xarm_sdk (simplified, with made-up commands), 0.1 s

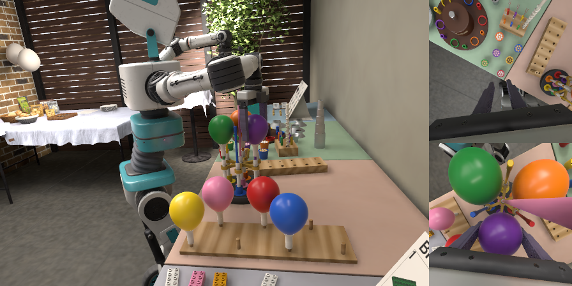R 343 -306 253, -1 0 -100, 91 41 -1, 98. L 460 180 368, -1 0 -100, 10 -100 0, 35. Base. Camera -168 -1241 550, 34 90 -29, 92 -37 -8
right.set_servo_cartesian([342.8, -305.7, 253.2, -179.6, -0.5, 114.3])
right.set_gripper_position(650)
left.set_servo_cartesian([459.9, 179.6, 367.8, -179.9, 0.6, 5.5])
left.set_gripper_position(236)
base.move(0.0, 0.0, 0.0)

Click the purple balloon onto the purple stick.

right.set_servo_cartesian([342.8, -305.7, 253.2, -179.4, -0.5, 114.3])
right.set_gripper_position(574)
left.set_servo_cartesian([460.1, 179.5, 367.3, -179.9, 0.6, 5.5])
base.move(-0.1, 0.0, 0.0)
